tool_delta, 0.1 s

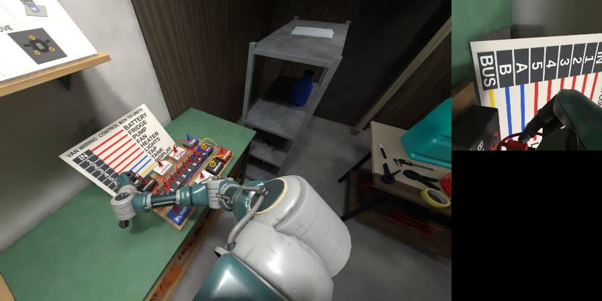R -404 620 360, 16 62 77, -96 -10 28, 0, tips 16 35 124, 16 56 125, 7 45 63, -10 43 56, -22 42 51. Base. Head -54 49. Camera 1521, 0 76 65, 100 0 0

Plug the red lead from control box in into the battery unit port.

R502501500502502498499t504524490i505476488m500500500r500500500l501499500 B500500500
